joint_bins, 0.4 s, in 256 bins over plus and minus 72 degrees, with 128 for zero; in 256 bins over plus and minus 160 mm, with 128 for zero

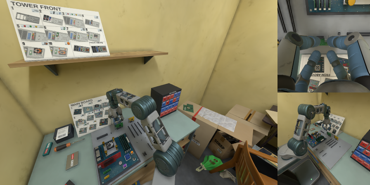R joints 52 -68 31 75 0 72 -29, 603 -1 150, 3 1 -100, 70 71 2, 26, tips 0 -23 157, 22 0 157, 0 22 157, -22 0 157. Torso joints 590. Base. Camera 19 118 739, 76 -44 -48, -50 -87 0

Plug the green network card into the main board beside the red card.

123 138 137 119 130 128 121 41 128 128 128 128 128 128 128 128 128 128 128 128 128 128 128 128
